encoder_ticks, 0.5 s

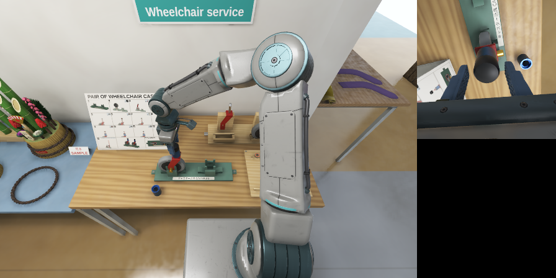R joints 5 41 58 109 -43 55 -9, 438 290 213, 0 0 -100, -99 13 0, 52. Torso joints 601. Base. Head 0 51. Camera 0 151 799, 63 0 -78, 0 -100 0
2106,2514,2706,3291,1557,2670,1944,52,601,0,0,2048,2048,2628

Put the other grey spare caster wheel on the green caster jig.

2251,2479,2764,3293,1589,2709,1815,52,602,0,0,2048,2048,2628
